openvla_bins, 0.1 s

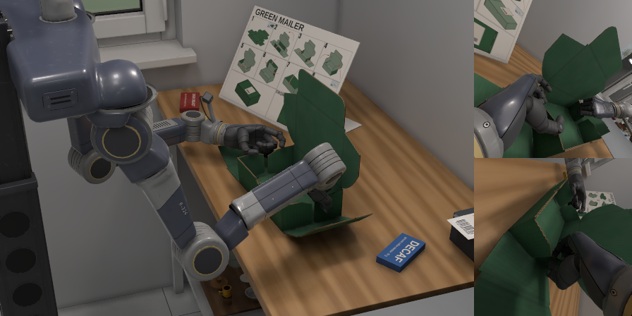R 199 111 1669, 41 68 61, -42 -45 79, 0, tips 18 38 106, 20 51 108, 6 45 63, -10 43 56, -22 42 51. L 80 -20 1817, 47 52 -71, -88 28 -38, 40, tips 18 -10 116, 15 -85 117, 6 -44 74, -10 -40 66, -21 -39 60. Base. Camera 1769, 0 -87 -50

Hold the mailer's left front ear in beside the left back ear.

128 128 128 128 128 128 0 128 128 128 128 128 128 128 128 128 128 128 128 128 128 128 130 130 130 127 126 132 104 127 128 128 128 128 128 128 128 128 128 128 128 128 128 128 128 128 128
